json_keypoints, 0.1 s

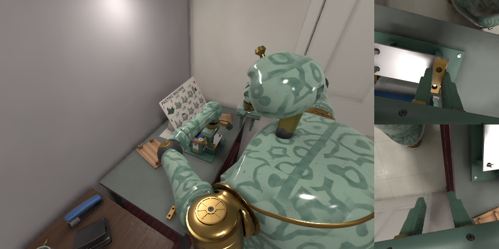R 350 -298 951, 0 1 -100, 91 41 0, 37. L 438 -132 880, 1 0 -100, -33 94 -1, 16. Base. Camera 4 371 1514, 62 -50 -61, -65 -76 -3
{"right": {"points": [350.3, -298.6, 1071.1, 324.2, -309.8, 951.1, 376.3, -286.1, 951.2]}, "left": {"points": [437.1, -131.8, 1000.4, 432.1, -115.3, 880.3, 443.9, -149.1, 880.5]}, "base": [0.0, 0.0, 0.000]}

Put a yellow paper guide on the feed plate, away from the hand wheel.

{"right": {"points": [350.4, -298.4, 1071.1, 324.3, -309.6, 951.1, 376.4, -285.9, 951.2]}, "left": {"points": [436.2, -131.9, 997.0, 432.4, -118.7, 876.9, 441.9, -146.0, 877.1]}, "base": [0.0, 0.1, 0.000]}
